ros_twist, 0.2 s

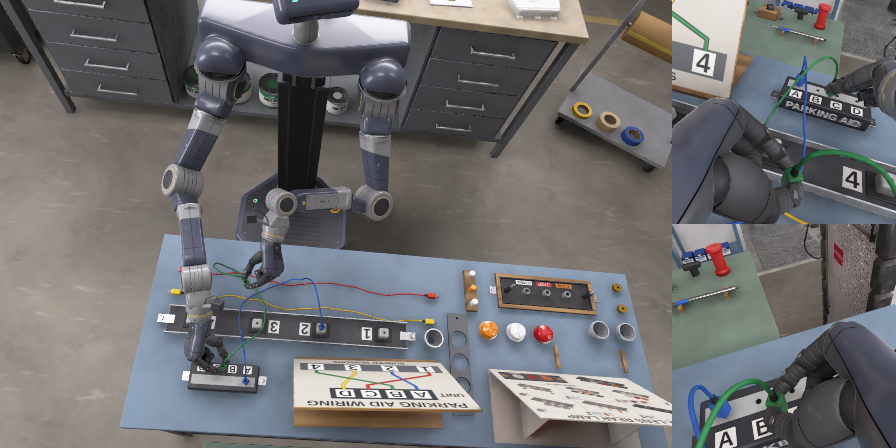R 762 -138 79, 37 60 -71, 85 -53 0, 4, tips 15 33 124, 16 58 126, 7 44 65, -10 43 57, -22 41 52. L 545 -96 118, 38 -59 -71, -84 -54 0, 3, tips 15 -34 124, 16 -58 125, 7 -45 62, -10 -43 56, -22 -42 51. Base. Camera 974 30 1348, -45 8 -89, -5 99 11

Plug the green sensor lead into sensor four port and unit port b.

right_twist: {linear: {x: 0.033, y: 0.023, z: -0.004}, angular: {x: 0.04, y: -0.02, z: 0.00}}
right_gripper: {position: 0.000}
right_thumb: {thumb_x: 0.000, thumb_y: 0.000, thumb_z: 0.000}
right_index: {index_x: 0.000, index_y: 0.000, index_z: 0.000}
right_middle: {middle_x: 0.000, middle_y: 0.000, middle_z: 0.000}
right_ring: {ring_x: 0.000, ring_y: 0.000, ring_z: 0.000}
right_little: {little_x: 0.000, little_y: 0.000, little_z: 0.000}
left_twist: {linear: {x: 0.000, y: 0.000, z: 0.000}, angular: {x: 0.00, y: 0.00, z: 0.00}}
left_gripper: {position: 0.000}
left_thumb: {thumb_x: 0.000, thumb_y: 0.000, thumb_z: 0.000}
left_index: {index_x: 0.000, index_y: 0.000, index_z: 0.000}
left_middle: {middle_x: 0.000, middle_y: 0.000, middle_z: 0.000}
left_ring: {ring_x: 0.000, ring_y: 0.000, ring_z: 0.000}
left_little: {little_x: 0.000, little_y: 0.000, little_z: 0.000}
cmd_vel: {linear: {x: 0.000, y: 0.000}, angular: {z: 0.00}}
